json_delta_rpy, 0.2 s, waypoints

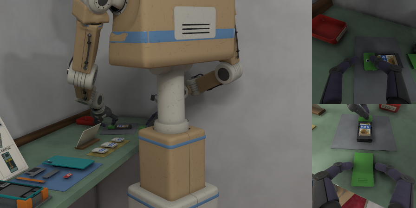R 346 -158 7, 47 53 -70, 75 -66 0, 49, tips 0 -33 130, 0 32 131. L 464 -25 26, 47 -59 -66, -69 -71 15, 25, tips 0 21 145, 0 -21 146. Base. Camera -944 869 456, 75 -63 -20, -65 -76 -3

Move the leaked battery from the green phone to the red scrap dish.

{"right": {"position": {"x": 0.8, "y": 0.0, "z": 13.1}, "grip": 0.38, "thumb": {"thumb_x": 0.0, "thumb_y": 0.9, "thumb_z": 0.1}, "index": {"index_x": 0.0, "index_y": 0.1, "index_z": 0.0}}, "left": {"position": {"x": -3.7, "y": 2.9, "z": -16.2}, "rotation": {"roll": 2.3, "pitch": 0.3, "yaw": 0.3}, "grip": 0.22, "thumb": {"thumb_x": 0.0, "thumb_y": 1.9, "thumb_z": 1.9}}}
